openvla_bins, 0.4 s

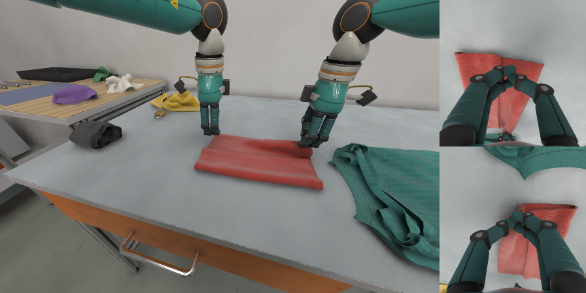R 219 -15 374, 0 78 63, -17 62 -76, 0, tips 0 -4 145, 12 6 145, -12 7 146. L -17 -43 403, 2 78 63, 16 -62 77, 0, tips 0 -1 142, 12 -3 145, -12 0 143. Base. Head 14 35. Camera 410, 0 -81 -58

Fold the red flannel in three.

125 131 112 139 129 126 0 128 128 128 128 128 128 128 128 128 124 131 110 141 129 127 0 128 140 136 128 119 133 128 118 133 128 128 128 128 128
